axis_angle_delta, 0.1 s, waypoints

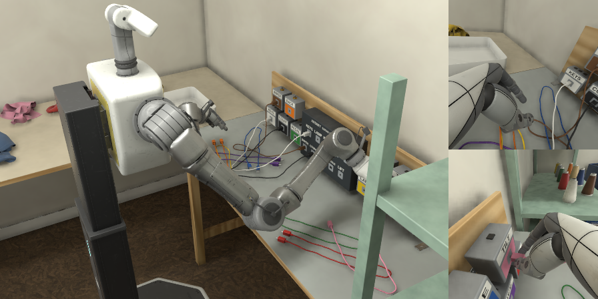R 732 -448 978, 62 -7 -78, -10 -100 1, 0, tips 17 38 133, 17 62 135, 7 48 67, -12 47 60. L 499 301 922, 68 -19 -71, -26 -97 0, 13, tips 15 -30 134, 16 -71 136, 7 -47 80, -11 -43 71. Base. Camera -280 -1371 1916, 36 78 -52, 90 -44 -4

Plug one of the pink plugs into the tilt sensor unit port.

right position: 0.9 0.1 -0.2; rotation: 0.11 -0.24 0.96 0.4; gripper: 0.0; thumb: 0.7 3.6 -1.9; index: 0.8 -3.6 -2.0; middle: 0.0 0.0 0.0; ring: 0.0 0.0 0.0
left position: 0.1 -0.1 0.0; rotation: 0.47 0.88 0.03 0.1; gripper: 1.3; thumb: 0.0 0.0 0.0; index: -0.1 -0.1 0.0; middle: 0.0 0.0 -0.1; ring: 0.0 0.0 0.0
base: 0.0 0.0 0.0
